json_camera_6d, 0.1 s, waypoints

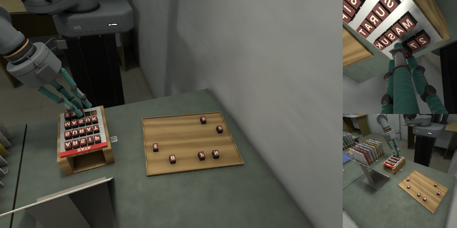R -271 -21 626, 32 57 76, -89 45 4, 26. Camera 562, 5 -70 -71
{"arm": {"position": [-0.271, -0.021, 0.626], "rotation": [0.316, 0.689, -0.652, -0.892, 0.450, 0.043], "gripper": 0.026}}

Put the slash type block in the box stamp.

{"arm": {"position": [-0.272, -0.014, 0.634], "rotation": [0.300, 0.689, -0.660, -0.896, 0.441, 0.053], "gripper": 0.021}}
